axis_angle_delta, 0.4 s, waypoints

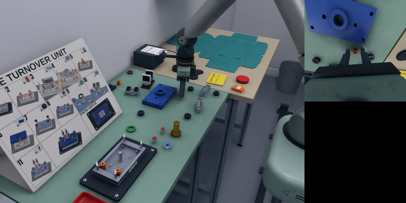R 511 -113 886, 0 0 -100, 34 -94 0, 33. Base. Camera 157 808 1467, 39 -74 -54, -88 -48 1

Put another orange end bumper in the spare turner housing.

position: 0.0 0.0 0.0; gripper: 0.0
base: 0.0 0.0 0.0
